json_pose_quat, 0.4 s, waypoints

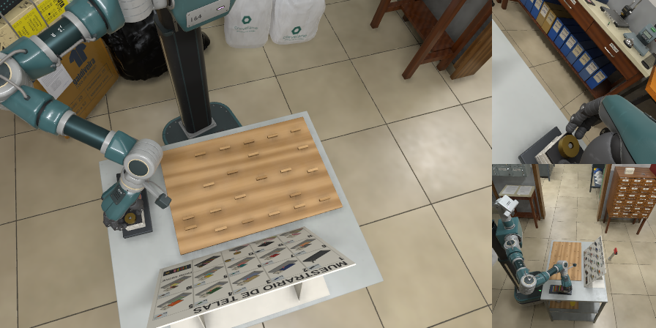R 438 -423 79, 0 -1 -100, 12 -99 1, 34, tips 15 22 124, 24 71 125, 6 72 125, -10 40 66, -22 39 60. Base. Camera 799 -317 946, -35 25 -90, 53 85 3
{"arm": {"position": [0.438, -0.423, 0.079], "rotation": [0.006, 0.998, 0.060, 0.001], "gripper": 0.034, "thumb": [0.015, 0.022, 0.124], "index": [0.024, 0.071, 0.125], "middle": [0.006, 0.072, 0.125], "ring": [-0.010, 0.040, 0.066], "little": [-0.022, 0.039, 0.060]}, "base": [0.000, 0.000, 0.000]}

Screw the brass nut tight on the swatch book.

{"arm": {"position": [0.438, -0.426, 0.079], "rotation": [0.006, 0.878, 0.479, -0.004]}}
